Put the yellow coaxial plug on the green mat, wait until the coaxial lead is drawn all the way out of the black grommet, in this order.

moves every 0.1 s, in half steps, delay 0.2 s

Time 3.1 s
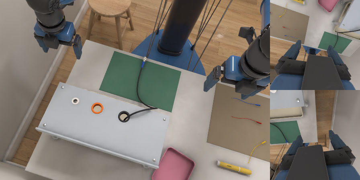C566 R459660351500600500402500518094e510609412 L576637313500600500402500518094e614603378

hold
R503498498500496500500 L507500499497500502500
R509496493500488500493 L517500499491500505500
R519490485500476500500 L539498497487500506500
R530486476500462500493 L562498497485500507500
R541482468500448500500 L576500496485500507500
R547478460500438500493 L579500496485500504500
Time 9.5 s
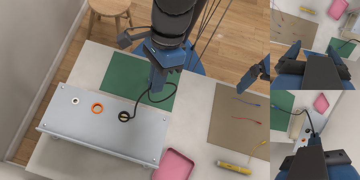C566 R526625308499591459537462415004e531609403 L599636311494598483402497518094e628611390

R511476504487500500500
R510476503487500500500
R508478504490500500500
R508480504492500499500
R506484501493500501500
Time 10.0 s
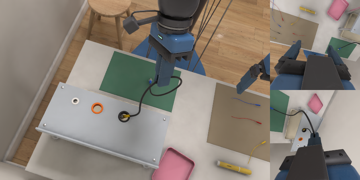C566 R529619309499586449537453420004e532610406 L599636311494598483402497518094e628611390

R503492500
hold
hold
hold
hold
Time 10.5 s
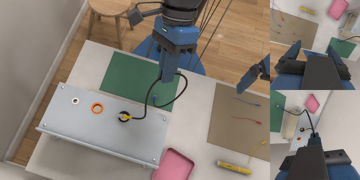C566 R530615309498584445537450422004e532611408 L599636312494598483402497518094e628611390

hold
hold
R503490500498502497500
R508480501493506495500
R514464502489510493500
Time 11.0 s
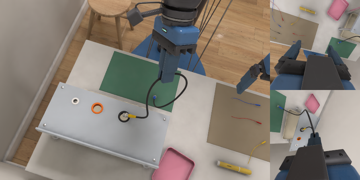C566 R530615309498584445537450422004e532611408 L599636311494598483402497518094e628611390

R521452504487514490500
R522456508488522482500
R520466512490528475500
R519480518492532468500
R517490522496536463500
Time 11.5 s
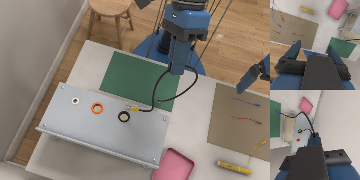C566 R534606310499578438522439424004e533611408 L599636311494598483402497518094e627611390

R514496524496538460500
R514500524498538458500
R516500526498538458500
R516498526499538460500
R514500524499538460500
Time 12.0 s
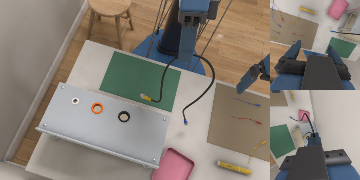C566 R539603316504574433473437428004e534613414 L598636311494598483402497518094e628611390

R513502523499538460500
R512502524500538459500
R510504525502538458500
R510506525505538458500
R509506524506538459500
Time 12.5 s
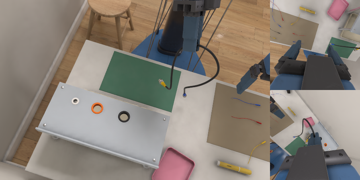C566 R543603322507572431427456447004e534615422 L599636311494598483402497518094e628611390

R509508524506536459500
R509508524506536457500
R506510523508536458500
R503510523508536458500
R502516524508536458500
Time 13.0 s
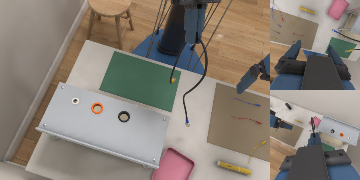C566 R545606329511572431403493477004e533616430 L599636311494598483402497518094e628611390

R497522525508536458500
R489534524510536458500
R477548523512534460500
R464564519511526466500
R451576516512518473500
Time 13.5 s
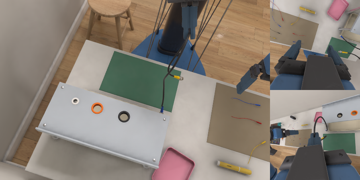C566 R544612336516572433407533513004e533617440 L599636311494598483402497518094e628611390

R446580512512512480500
R445580508512508486500
R444578507510506487500
R445578508510506487500
R445578508510506487500
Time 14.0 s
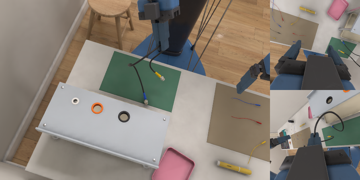C566 R531632340523575438421552533004e535616449 L598636312494598483402497518094e628611390

R445578508510506487500
R445578508510506487500
R445578508512506486500
R445578508512508486500
R445578508510508487500
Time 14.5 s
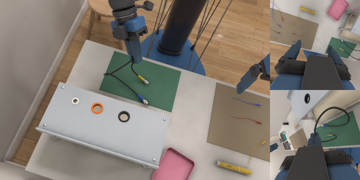C566 R516654342531576443431559542004e536616445 L599636312494598483402497518094e628611390

R445578508510506487500
R445576508511506488500
R448572508511506488500
R455564508510506490500
R464552506507504492500
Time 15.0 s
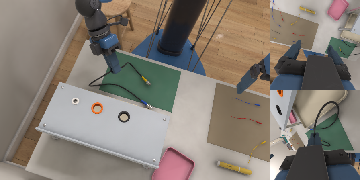C566 R501676344538577449443563552004e528616434 L599636311494598483402497518094e628611390

R471542505505502496500
R475536504503502498500
R480530503
R484524502
R487518503
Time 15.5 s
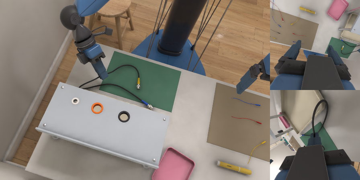C566 R491691345543576452449565557004e518614425 L598636311494598483402497518094e627611390

hold
R498502501
hold
hold
hold
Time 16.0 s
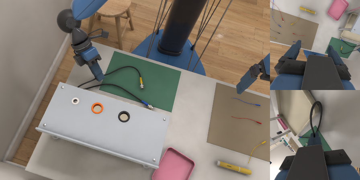C566 R488695346542577452449564557004e515613423 L598636311494598483402497518094e628611390

hold
hold
hold
R500500500500500500524
hold
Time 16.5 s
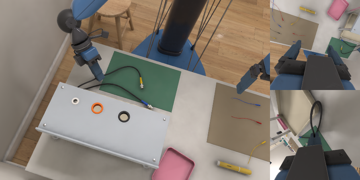C566 R488695346542577452449564557004e515613423 L599636311494598483402497518094e628611390

hold
hold
hold
hold
hold
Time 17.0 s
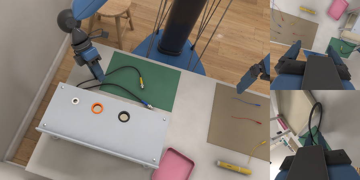C566 R488695346542577452449564557028e515613423 L599636312494598483402497518094e628611390

R497494502
R495486507500500500506
R490472513
R483456521500500500511
R482438522
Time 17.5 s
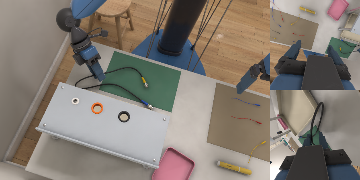C566 R487693346542577452449564557028e515613424 L599636311494598483402497518094e628611390

R484422518500500500506
R487410516
R488404514500498500504
R490412513
R492426509
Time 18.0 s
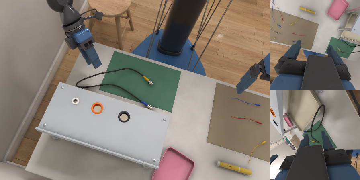C566 R483675352542577452449564558045e519615429 L598636312494598483402497518094e628611390

R494446505
R495466504
R498484501
hold
R500498500
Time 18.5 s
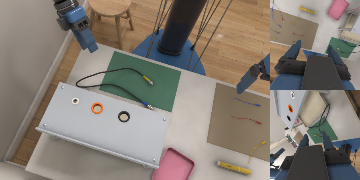C566 R481657354542577452449564557049e520615430 L599636312494598483402497518094e628611390

hold
hold
hold
hold
hold
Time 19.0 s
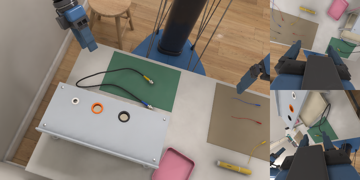C566 R480656354542577452449564557049e520615430 L599636311494598483402497518094e628611390

hold
hold
hold
hold
hold
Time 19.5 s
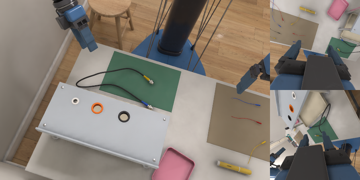C566 R480656354542577452449564557049e520615430 L599636311494598483402497518094e628611390

hold
hold
hold
hold
hold
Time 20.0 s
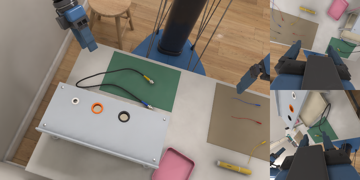C566 R480656354542577452449564557049e520615430 L599636311494598483402497518094e628611390

hold
hold
hold
hold
hold
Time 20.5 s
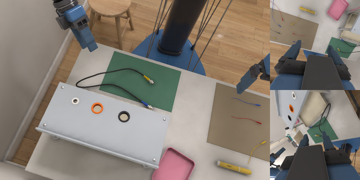C566 R480656354542577452449564557049e520615430 L599636311494598483402497518094e628611390

done
